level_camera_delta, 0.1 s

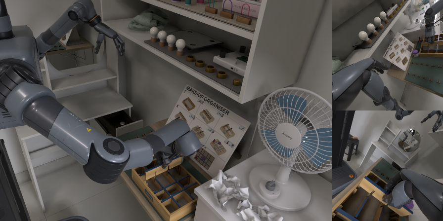R 30 764 795, -4 100 7, -58 -8 81, 0, tips 16 38 123, 24 54 124, 6 54 124, -13 42 56. L -245 456 1214, 0 100 0, -100 0 0, 96, tips 17 13 122, 29 -106 123, 6 -107 125, -18 -107 121. Base. Camera 1669, 3 54 84, 100 -6 0

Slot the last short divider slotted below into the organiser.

R500502500499500500500t503524490i499487495m500489494r500500500 L500500500 B500500500
